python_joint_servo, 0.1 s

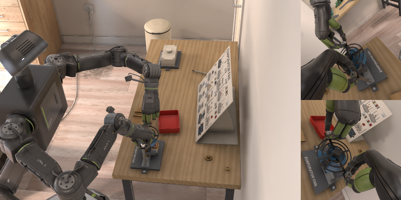R joints 82 34 -78 111 63 -71 40, 478 -31 1010, 0 0 -100, 79 61 -1, 11, tips 15 34 124, 24 60 125, 6 60 125, -9 40 58, -21 39 53. L joints 74 42 -64 95 101 -76 -38, 477 112 1010, 0 0 -100, -5 100 0, 10, tips 16 -34 124, 23 -60 125, 6 -58 124, -9 -40 58, -21 -39 53. Torso joints 436. Base. Camera 781 -1083 2193, -18 74 -65, 98 18 -7
right.servo_j([1.432, 0.597, -1.360, 1.934, 1.105, -1.231, 0.703])
right.gripper.move(0.011)
right.move_thumb(0.015, 0.034, 0.124)
right.move_index(0.024, 0.060, 0.125)
right.move_middle(0.006, 0.060, 0.125)
right.move_ring(-0.009, 0.040, 0.058)
right.move_little(-0.021, 0.039, 0.053)
left.servo_j([1.284, 0.726, -1.119, 1.653, 1.762, -1.323, -0.662])
left.gripper.move(0.010)
left.move_thumb(0.016, -0.034, 0.124)
left.move_index(0.023, -0.060, 0.125)
left.move_middle(0.006, -0.058, 0.124)
left.move_ring(-0.009, -0.040, 0.058)
left.move_little(-0.021, -0.039, 0.053)
torso.move(0.436)
base.move(0.000, 0.000, 0.000)

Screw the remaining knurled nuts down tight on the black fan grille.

right.servo_j([1.441, 0.492, -1.383, 1.977, 0.895, -1.528, 1.251])
right.gripper.move(0.000)
right.move_thumb(0.018, 0.048, 0.119)
right.move_index(0.022, 0.053, 0.123)
right.move_middle(0.006, 0.053, 0.122)
right.move_ring(-0.009, 0.041, 0.057)
right.move_little(-0.021, 0.040, 0.052)
left.servo_j([1.316, 0.581, -1.111, 1.406, 1.906, -1.597, -1.157])
left.gripper.move(0.000)
left.move_thumb(0.016, -0.048, 0.119)
left.move_index(0.023, -0.053, 0.123)
left.move_middle(0.006, -0.053, 0.123)
left.move_ring(-0.009, -0.041, 0.057)
left.move_little(-0.021, -0.040, 0.052)
